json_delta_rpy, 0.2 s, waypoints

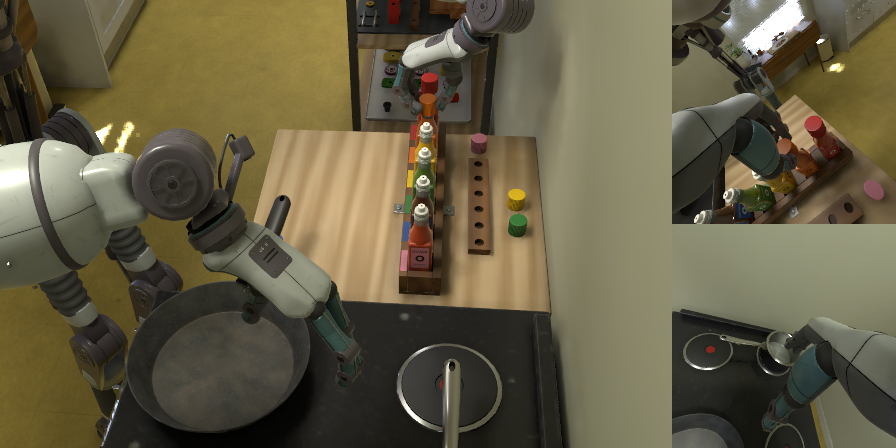R 805 -245 325, 0 0 -100, 100 0 0, 119, tips 21 -14 152, 30 130 154, 6 130 155. L 623 398 179, 0 0 -100, 96 28 0, 20, tips 28 -37 153, 34 -81 155, 8 -74 153. Base. Camera 1191 -673 1084, -42 56 -71, 83 55 -5

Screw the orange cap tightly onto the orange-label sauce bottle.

{"right": {"position": {"x": -0.1, "y": 0.8, "z": -0.2}, "index": {"index_x": 0.0, "index_y": -0.1, "index_z": 0.0}, "middle": {"middle_x": 0.0, "middle_y": -0.1, "middle_z": 0.0}}, "left": {"position": {"x": -0.9, "y": 2.2, "z": -2.0}, "rotation": {"roll": 0.3, "pitch": 0.4, "yaw": -1.0}, "grip": 0.05, "thumb": {"thumb_x": -5.6, "thumb_y": -24.1, "thumb_z": -8.0}, "index": {"index_x": -1.8, "index_y": 13.6, "index_z": -4.0}, "middle": {"middle_x": 0.3, "middle_y": 5.7, "middle_z": -2.6}}, "base": {"forward": 0.1, "left": 0.1, "turn_left": 0.0}}
